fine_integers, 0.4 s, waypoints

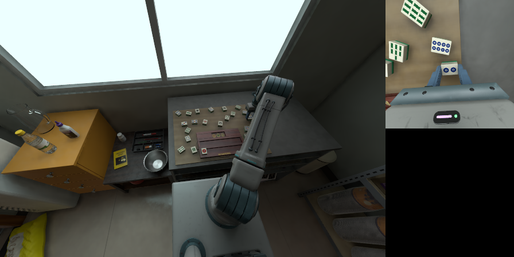R 593 -349 34, 0 0 -100, -1 -100 0, 39. Base. Camera -2 142 735, 61 -7 -79, -11 -99 0
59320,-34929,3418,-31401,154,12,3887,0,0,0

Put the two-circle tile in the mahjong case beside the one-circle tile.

57029,-31548,7574,-31315,2483,-32,2905,-5,1,-1
